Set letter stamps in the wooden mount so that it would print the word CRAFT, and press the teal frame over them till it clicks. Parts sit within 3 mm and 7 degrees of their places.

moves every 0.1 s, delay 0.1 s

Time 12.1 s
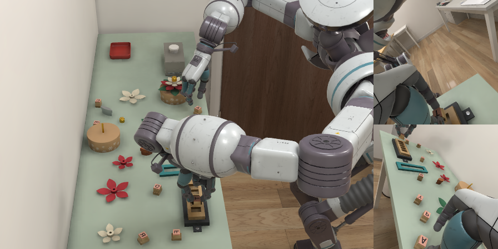C537 R514761640500600500433500426018t521531653i523584654m509554593e570710767 L513757509500600500400500490005t521461653i524425655m508445581e580684460

L499506500500496500500
L499509500500496500500
L499511500
L500510500500499500500
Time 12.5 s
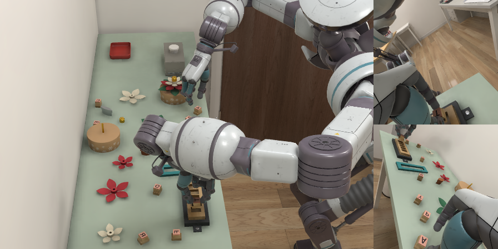C537 R514761640500600500433500426018t521531653i523584654m509554593e570710767 L513759509500600500401500486005t521461653i524425655m508445581e580684459

L500508500
L500507500
L500508500
hold
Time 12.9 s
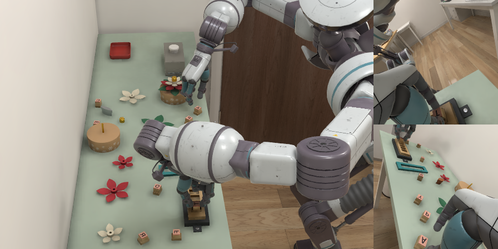C537 R514761640500600500433500426018t521531653i523584654m509554593e570710767 L513763509500600500401500485005t521461653i524425655m508445581e579686460

hold
hold
R503503498 L500500500t501496499i500503499
R506507495 L500501499t500499500i500501500
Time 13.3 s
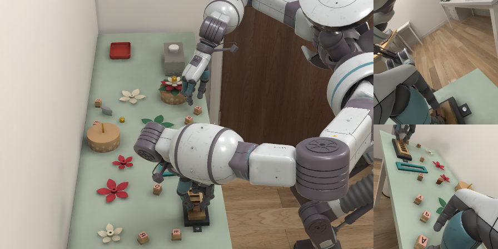C537 R514761640500600500433500426018t521531653i523584654m509554593e570710767 L513764509500600500401500485005t521461653i524425655m508445581e579686460

R507512494 L500502499t500501500i500499500
R506515495
R503516497 Lt500501500i500499500
R502515498t500501500 L500500500t500501500i500499500
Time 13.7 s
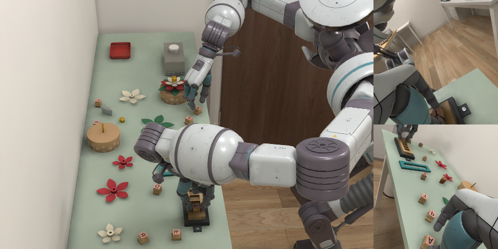C537 R516766637500600500433500426018t521531653i523584654m509554593e569713766 L513764509500600500401500486007t521462653i524423655m508445581e579686459

R500510499t500505500i500497500 Lt500503500i499496500
R500505500500500501500t500508500i501493500 Lt500507500i499492500m500500503
Rt500506500 Lt500506500m500501506
Rt500503499i500498499m500500499 Lt500503500m500500505
